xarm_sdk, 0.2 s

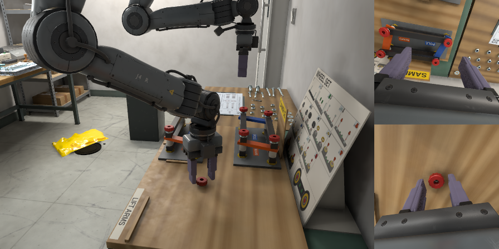R 202 -87 827, 0 -1 -100, 86 51 0, 45. L 292 262 1049, 0 0 -100, 0 100 0, 94. Base. Camera 295 -776 1267, -18 91 -38, 98 19 -1
right.set_servo_cartesian([201.8, -87.2, 827.0, -179.9, 0.3, 120.9])
right.set_gripper_position(407)
left.set_servo_cartesian([292.1, 261.7, 1049.3, 180.0, 0.0, 180.0])
left.set_gripper_position(850)
base.move(0.0, 0.0, 0.0)

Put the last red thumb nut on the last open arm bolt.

right.set_servo_cartesian([201.8, -87.2, 816.0, -179.9, 0.2, 120.8])
left.set_servo_cartesian([291.9, 261.7, 1049.3, 180.0, 0.0, 180.0])
base.move(-0.1, -0.1, 0.0)
